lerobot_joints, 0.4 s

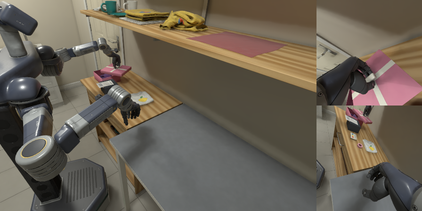R joints 71 93 -80 104 113 -66 -30, 439 -210 949, 0 0 -100, 48 87 0, 35, tips 15 21 125, 21 72 125, 4 72 125, -13 72 122, -28 74 109. L joints 80 86 -75 89 57 -80 49, 493 516 941, 0 0 -100, -73 -68 0, 15, tips 15 -30 124, 21 -61 125, 4 -58 125, -13 -57 122, -28 -90 109. Torso joints 478. Base. Camera 335 -876 1495, 30 77 -57, 94 -34 4
{"right_j1.pos": 71.1, "right_j2.pos": 93.4, "right_j3.pos": -80.0, "right_j4.pos": 104.3, "right_j5.pos": 113.2, "right_j6.pos": -65.6, "right_j7.pos": -29.6, "right_grip.pos": 37, "right_thumb_x.pos": 15.2, "right_thumb_y.pos": 21.3, "right_thumb_z.pos": 124.7, "right_index_x.pos": 20.8, "right_index_y.pos": 71.7, "right_index_z.pos": 125.4, "right_middle_x.pos": 4.1, "right_middle_y.pos": 71.9, "right_middle_z.pos": 125.4, "right_ring_x.pos": -12.7, "right_ring_y.pos": 72.5, "right_ring_z.pos": 121.9, "right_little_x.pos": -27.5, "right_little_y.pos": 74.2, "right_little_z.pos": 109.3, "left_j1.pos": 80.0, "left_j2.pos": 85.7, "left_j3.pos": -75.0, "left_j4.pos": 88.7, "left_j5.pos": 57.2, "left_j6.pos": -80.3, "left_j7.pos": 49.4, "left_grip.pos": 16, "left_thumb_x.pos": 15.3, "left_thumb_y.pos": -29.6, "left_thumb_z.pos": 124.1, "left_index_x.pos": 21.0, "left_index_y.pos": -60.5, "left_index_z.pos": 125.0, "left_middle_x.pos": 4.4, "left_middle_y.pos": -58.5, "left_middle_z.pos": 125.3, "left_ring_x.pos": -12.7, "left_ring_y.pos": -56.6, "left_ring_z.pos": 121.6, "left_little_x.pos": -28.0, "left_little_y.pos": -90.2, "left_little_z.pos": 108.9, "t1.pos": 477.8, "forward.pos": 0.0, "left.pos": 0.0, "turn_left.pos": 0.0}

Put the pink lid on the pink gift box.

{"right_j1.pos": 71.1, "right_j2.pos": 93.0, "right_j3.pos": -80.5, "right_j4.pos": 104.4, "right_j5.pos": 112.8, "right_j6.pos": -65.3, "right_j7.pos": -29.8, "right_grip.pos": 37, "right_thumb_x.pos": 15.3, "right_thumb_y.pos": 21.5, "right_thumb_z.pos": 124.7, "right_index_x.pos": 20.8, "right_index_y.pos": 71.8, "right_index_z.pos": 125.4, "right_middle_x.pos": 4.0, "right_middle_y.pos": 72.5, "right_middle_z.pos": 125.3, "right_ring_x.pos": -12.6, "right_ring_y.pos": 72.5, "right_ring_z.pos": 121.9, "right_little_x.pos": -27.6, "right_little_y.pos": 73.9, "right_little_z.pos": 108.7, "left_j1.pos": 89.3, "left_j2.pos": 82.8, "left_j3.pos": -72.8, "left_j4.pos": 88.8, "left_j5.pos": 67.8, "left_j6.pos": -72.6, "left_j7.pos": 23.5, "left_grip.pos": 0, "left_thumb_x.pos": 14.4, "left_thumb_y.pos": -45.6, "left_thumb_z.pos": 119.1, "left_index_x.pos": 20.7, "left_index_y.pos": -52.5, "left_index_z.pos": 122.3, "left_middle_x.pos": 4.1, "left_middle_y.pos": -52.7, "left_middle_z.pos": 123.3, "left_ring_x.pos": -12.4, "left_ring_y.pos": -54.3, "left_ring_z.pos": 121.1, "left_little_x.pos": -27.5, "left_little_y.pos": -90.3, "left_little_z.pos": 109.0, "t1.pos": 481.0, "forward.pos": 0.1, "left.pos": -0.2, "turn_left.pos": 0.0}
